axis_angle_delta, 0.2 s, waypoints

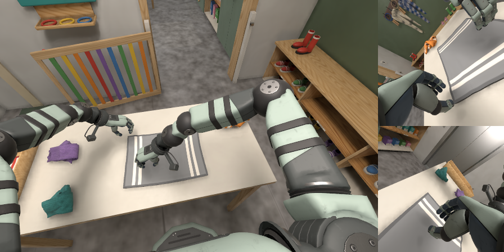R 415 82 75, 0 6 -100, 10 99 6, 29, tips 13 18 104, 17 60 105, 3 60 105, -10 61 102. L 593 175 64, 1 -1 -100, -21 98 -1, 29, tips 13 -19 104, 18 -60 105, 3 -60 105, -10 -61 102. Base. Head -12 54. Camera 127 -14 691, 57 -12 -81, -21 -98 0

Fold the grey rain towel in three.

right position: -2.0 7.3 -2.9; rotation: -0.15 -0.07 0.99 2.4; gripper: 2.9; thumb: 0.0 0.0 0.0; index: 0.0 0.0 0.0; middle: 0.0 0.0 0.0; ring: 0.0 0.0 0.0
left position: -0.5 -1.5 -2.2; rotation: -0.13 -0.01 -0.99 13.0; gripper: 2.9; thumb: 0.0 0.0 0.0; index: 0.0 0.1 0.0; middle: 0.0 0.0 -0.1; ring: 0.0 0.0 0.0
base: 0.0 0.0 0.0
head: 0.6 0.2
